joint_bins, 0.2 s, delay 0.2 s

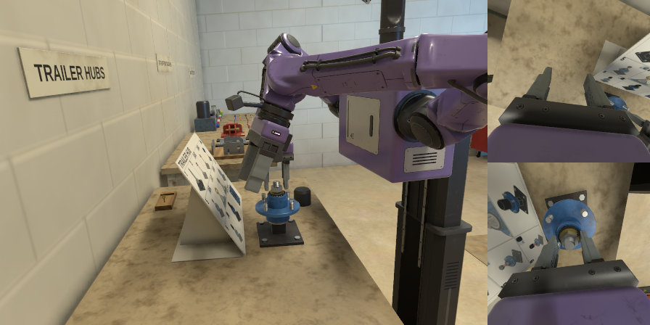R joints 134 2 56 102 115 69 149, 397 45 152, 0 -1 -100, -100 9 0, 43. L joints 150 63 43 121 70 84 31, 501 277 253, 42 3 -90, 7 -100 0, 63. Torso joints 766. Base. Camera 578 896 461, -11 -96 -26, -99 13 -7

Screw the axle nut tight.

124 131 132 129 120 131 84 117 128 127 128 128 128 128 128 170 128 128 128 128
